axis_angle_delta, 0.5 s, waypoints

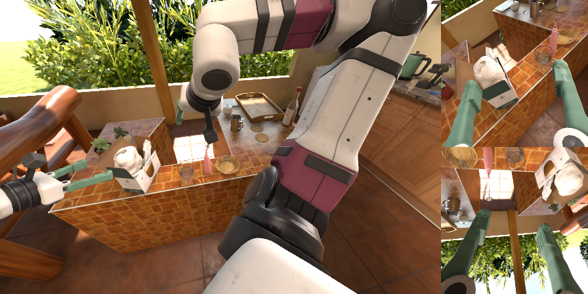R 348 -327 442, 55 -27 -79, 71 64 28, 66. L 559 -101 320, 16 -89 -42, -98 -18 0, 100. Camera 96 -70 660, 40 -63 -67, -84 -54 0

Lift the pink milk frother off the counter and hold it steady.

right position: 3.2 -1.0 -10.4; rotation: 0.78 0.36 -0.51 33.2
left position: 0.0 0.0 0.0; rotation: -0.41 0.25 -0.88 0.1
